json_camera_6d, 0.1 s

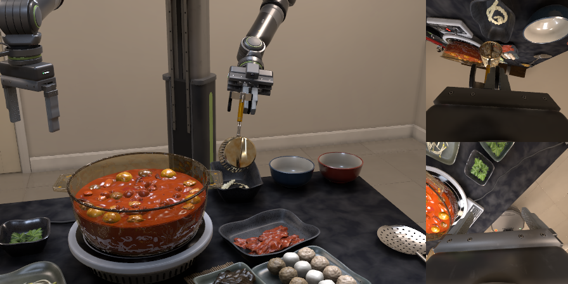R -367 -44 1044, 1 94 35, -84 -18 51, 110. L 88 -82 1236, -7 77 -64, 99 12 4, 8. Camera 546, -1 -94 -35
{"right": {"position": [-0.367, -0.044, 1.044], "rotation": [-0.539, 0.302, -0.786, -0.842, -0.182, 0.508], "gripper": 0.110}, "left": {"position": [0.088, -0.082, 1.236], "rotation": [-0.110, 0.631, 0.768, 0.992, 0.121, 0.043], "gripper": 0.008}}

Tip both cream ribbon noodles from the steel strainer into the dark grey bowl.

{"right": {"position": [-0.368, -0.044, 1.044], "rotation": [-0.540, 0.301, -0.786, -0.842, -0.182, 0.508], "gripper": 0.110}, "left": {"position": [0.088, -0.086, 1.228], "rotation": [-0.120, 0.616, 0.778, 0.990, 0.130, 0.050], "gripper": 0.000}}
